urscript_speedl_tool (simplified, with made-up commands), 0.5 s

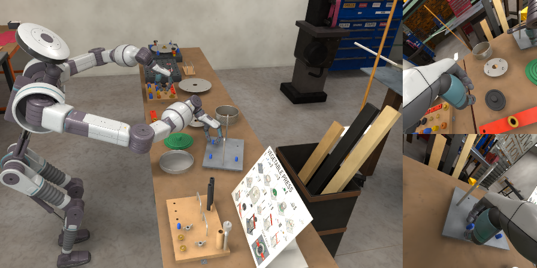R 96 1085 1624, 5 99 -14, 92 -10 -39, 24, tips 21 37 153, 30 81 154, 6 81 154. L -219 912 1957, 0 100 0, -95 0 -31, 16, tips 21 -40 153, 30 -76 154, 6 -77 154. Base. Camera 1107, 1 54 84, 100 -3 0

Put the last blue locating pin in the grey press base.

right: speedl(in_tool([-0.039, 0.012, -0.080, -0.01, 0.01, -0.07]), a=5)
right: rq_move(203)
right: set_thumb([0.001, -0.004, -0.001])
right: set_index([-0.001, 0.002, 0.000])
right: set_middle([0.000, 0.003, 0.000])
left: speedl(in_tool([0.000, 0.000, 0.000, 0.00, 0.00, 0.00]), a=5)
left: rq_move(221)
left: set_thumb([0.000, 0.000, 0.000])
left: set_index([0.000, 0.000, 0.000])
left: set_middle([0.000, 0.000, 0.000])
set_base([0.000, 0.000, 0.000])
